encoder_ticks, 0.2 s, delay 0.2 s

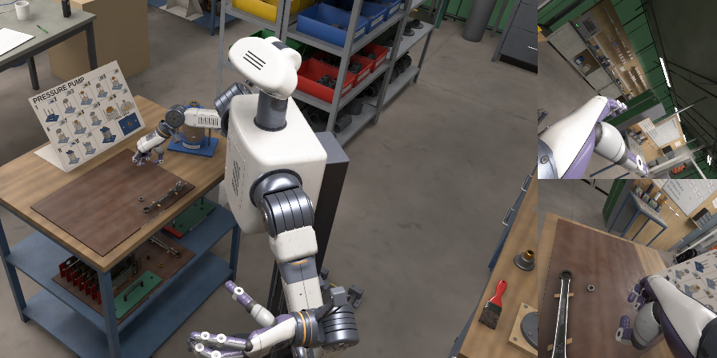R joints -43 34 42 106 66 -53 -29, 286 -542 104, 0 0 -100, 100 1 0, 15, tips 17 26 107, 17 68 108, 6 43 74, -10 40 66, -22 39 59. L joints -9 29 88 133 98 -75 77, 291 477 592, 74 -65 16, -66 -75 3, 96, tips 15 12 123, 21 -106 124, 4 -106 125, -13 -107 122, -28 -104 102. Torso joints 902. Base. Camera 437 986 1324, -29 -72 -63, -95 29 11
1558,2431,2522,3257,2802,1445,1721,15,17,26,107,17,68,108,6,43,74,-10,40,66,-22,39,59,1944,2373,3053,3564,3160,1189,2925,96,15,12,123,21,-106,124,4,-106,125,-13,-107,122,-28,-104,102,902,0,0,2048

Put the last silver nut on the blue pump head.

1616,2499,2372,3203,2907,1459,1434,15,17,26,107,17,67,108,6,43,74,-10,40,66,-21,40,60,1944,2373,3053,3565,3159,1189,2926,96,15,12,123,21,-106,124,4,-106,125,-13,-107,122,-28,-104,102,902,0,0,2048
